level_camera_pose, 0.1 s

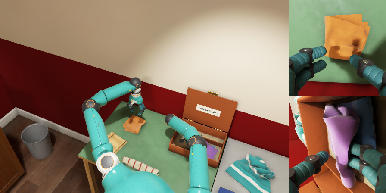R 339 1276 998, 76 57 -31, -52 82 24, 26, tips 0 -22 145, 12 21 146, -12 21 146. L -50 1190 1191, 1 100 1, -90 0 43, 34, tips 0 26 145, 12 -25 146, -12 -25 146. Base. Camera 1336, 0 66 75, 100 0 0
R585819500576557469448582524026t500500500i500500500m500500500 L488798548501600501410500543034t500500500i500500500m500500500 B500500500

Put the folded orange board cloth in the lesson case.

R584819500575559469447581525026t500499500m500501500 Li500499500m500500501
